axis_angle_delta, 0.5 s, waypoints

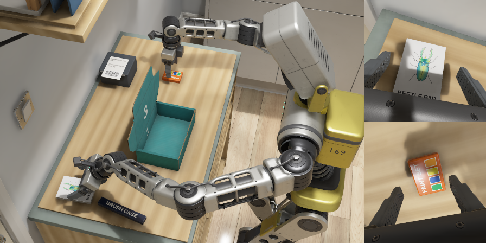R 561 -308 69, 0 0 -100, -1 -100 0, 72. L 713 284 70, 69 6 -72, 10 -100 1, 105. Base. Camera 146 1031 1452, 17 -61 -78, -96 -27 0

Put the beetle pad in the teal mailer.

right position: 0.0 0.0 0.0
left position: 0.1 0.0 -4.3
